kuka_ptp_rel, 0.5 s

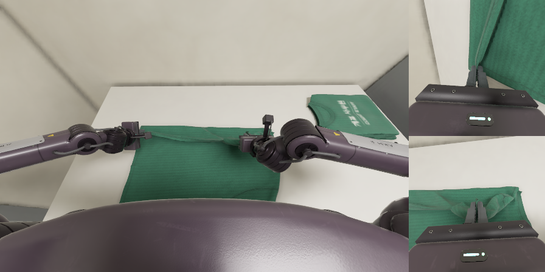R joints 62 65 -81 143 -63 -63 -34, 420 -173 118, 72 3 -69, 3 -100 -1, 4. L joints 92 79 -124 124 -22 -39 -160, 485 294 47, 65 0 -76, -76 0 -65, 3. Torso joints 703. Base. Head 0 58. Camera 122 0 599, 53 0 -85, 0 -100 0

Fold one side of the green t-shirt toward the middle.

R: PTP_REL {A1 17.45, A2 -7.09, A3 -2.37, A4 -6.49, A5 -13.36, A6 12.87, A7 12.80}
R: GRIP(0.0)
L: PTP_REL {A1 4.32, A2 -3.70, A3 4.23, A4 -2.84, A5 -14.79, A6 5.73, A7 10.17}
L: GRIP(1.8)
SET_torso({t1 -1.5})
